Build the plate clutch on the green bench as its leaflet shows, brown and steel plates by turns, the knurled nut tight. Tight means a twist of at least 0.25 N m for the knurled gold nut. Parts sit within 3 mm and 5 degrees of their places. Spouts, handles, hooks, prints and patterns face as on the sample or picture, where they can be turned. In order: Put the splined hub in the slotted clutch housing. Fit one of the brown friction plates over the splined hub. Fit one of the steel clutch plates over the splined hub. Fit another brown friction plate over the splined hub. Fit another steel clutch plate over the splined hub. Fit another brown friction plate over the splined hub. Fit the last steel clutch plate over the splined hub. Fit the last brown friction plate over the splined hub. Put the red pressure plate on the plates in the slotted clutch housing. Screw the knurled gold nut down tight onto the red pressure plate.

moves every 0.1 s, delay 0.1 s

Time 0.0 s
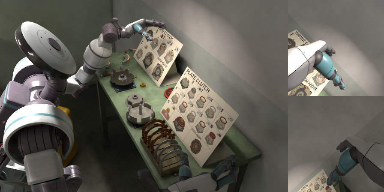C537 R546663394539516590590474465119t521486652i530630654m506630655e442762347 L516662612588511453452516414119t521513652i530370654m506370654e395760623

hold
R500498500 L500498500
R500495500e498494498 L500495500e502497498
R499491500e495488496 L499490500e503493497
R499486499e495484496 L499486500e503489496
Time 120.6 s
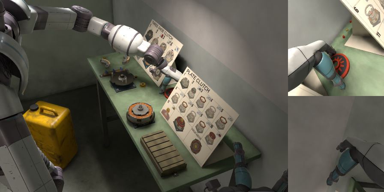C537 R577643376544489589588524459119t521486652i530630654m506630655e432701363 L543737576504600500401504514119t521514652i533371653m509370654e414651624

hold
Li500506500m500507501
Lt500492502i501500500m500507501
Lt500489502i500499500m500507501
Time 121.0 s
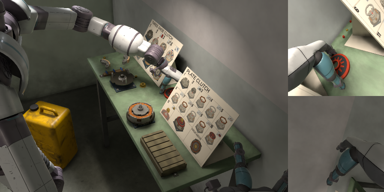C537 R577643376544489589588524459119t521486652i530630654m506630655e432701363 L543737576503600500401503514118t521514651i533381654m509371653e415651624

Li500498500
Lm500507501
Lt501490501m500507501
hold
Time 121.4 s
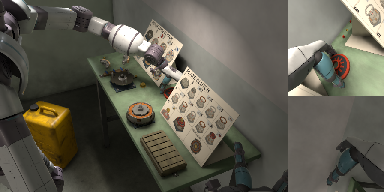C537 R577643376544489589588524459119t521486652i530630654m506630655e432701363 L543737576503600500401503514115t521510652i534379654m509372653e415650624

Lt501490501m500507501
L499508501500500500500t500497501m500507501
hold
Lm500507501
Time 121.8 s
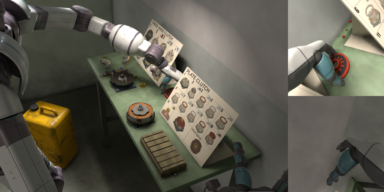C537 R577643376544489589588524459119t521486652i530630654m506630655e432701363 L543737576502600500401502514111t521507652i534377654m509375654e415650624

Lm500507501
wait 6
Lt500493502i500503501m500503501
Lt500488502i500506501m500506501
Lt501482503i500508502m500509501
Li499508501
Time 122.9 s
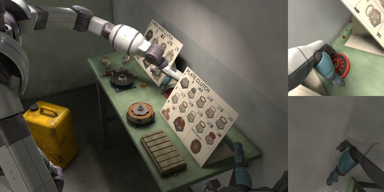C537 R577643376544489589588524459119t521486652i530630654m506630655e432701363 L543737576503600500401503514109t521507653i534379655m509377654e415650624

hold
L499507501
L499501501500500501500t500483502
L497493501
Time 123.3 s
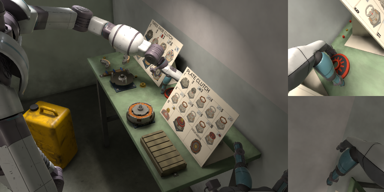C537 R577643376544489589588524459119t521486652i530630654m506630655e432701363 L543736576502600500401502514106t521505654i534379655m509378654e415650624

L493484499500500501500
L488475495
L479471490500501500500
L470472486499502501500e481485514
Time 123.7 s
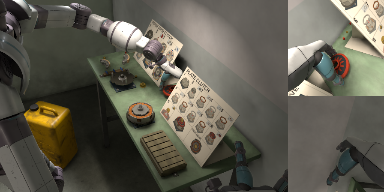C537 R578642376544489589588524459119t521486652i530630654m506630655e432701363 L538728575502600500401502515106t521505654i534379654m509379655e411646628

L465475484499503501500e478485515
L462477483500503501500e476487514
L460480482500503501500e475490513
L461479480499504501500e477490512
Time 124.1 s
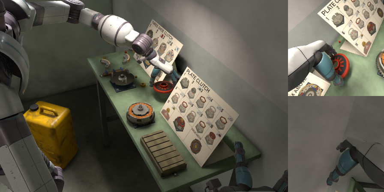C537 R578643376544489589588524459119t521486652i530630654m506630655e432701363 L523717568502600500402502519106t521505653i534379654m509379655e401641634

L462482475499504501500e481492509
L465486469500504501500e488495506
L471490461500505501500e498500501
L477496455499505501500e507506496
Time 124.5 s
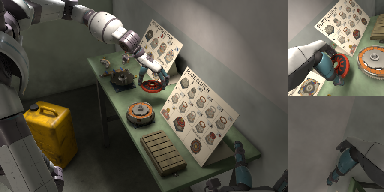C537 R577643376544489589588524459119t521486652i530630654m506630655e432701363 L508711556502600500403502524106t521505653i534379654m509379655e395639637

L482499455499505501500e512508493
L486499461500504501500e513508493
L489500471500503501500e511507494
L493500480e508505496
